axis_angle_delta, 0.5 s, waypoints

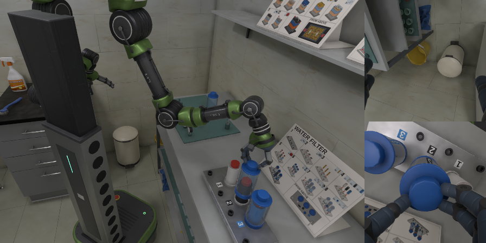R 111 -763 262, -4 4 -100, 23 97 3, 34, tips 0 -26 145, 12 27 146, -12 23 146. L 300 254 237, 41 -17 -90, -51 78 -37, 126, tips 0 75 145, 12 -74 147, -12 -74 147. Base. Camera -602 -806 883, 74 38 -56, 48 -88 4

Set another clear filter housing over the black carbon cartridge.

right position: 0.0 0.1 -3.8; rotation: -0.02 -0.05 1.00 4.4; gripper: 1.9; thumb: 0.0 1.7 -0.6; index: 0.0 -1.8 -0.6; middle: 0.0 -1.0 -0.3
left position: 0.0 0.0 0.0
base: 0.0 0.0 0.0
